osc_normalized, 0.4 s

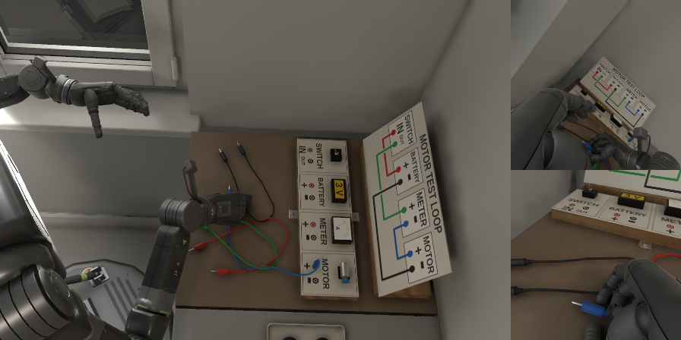R 466 -41 -2, 27 47 -84, 87 -50 0, 12, tips 17 28 106, 17 67 108, 7 44 74, -10 40 66, -21 39 60. L 309 166 190, 7 -99 -15, -100 -7 -6, 96, tips 15 12 123, 21 -106 124, 4 -106 125, -13 -107 122, -28 -104 102. Base. Camera 132 -564 1202, 31 40 -86, 84 -54 6

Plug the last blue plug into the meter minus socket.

[0.003, 0.009, -0.003, 0.000, 0.000, 0.000, 0.94, 0.006, 0.032, 0.000, 0.006, -0.055, 0.000, 0.000, 0.000, 0.000, 0.000, 0.000, 0.000, 0.000, 0.000, 0.000, 0.000, 0.000, 0.000, 0.000, 0.000, 0.000, -1.00, 0.000, 0.000, 0.000, 0.000, 0.000, 0.000, 0.000, 0.000, 0.000, 0.000, 0.000, 0.000, 0.000, 0.000, 0.000, 0.000, 0.000, 0.000]
